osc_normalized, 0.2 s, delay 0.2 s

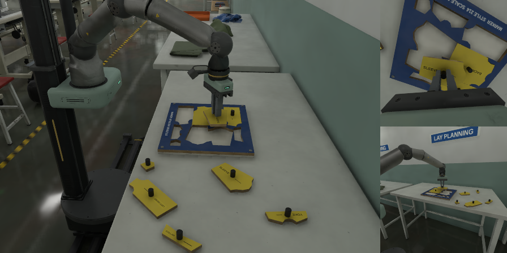R 609 -344 76, 0 1 -100, -49 87 1, 12. Base. Camera 588 -1271 541, -6 87 -49, 100 7 0

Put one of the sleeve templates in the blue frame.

[0.024, -0.076, -0.047, 0.000, -0.009, -0.033, 1.00, 0.000, 0.000, 0.000]
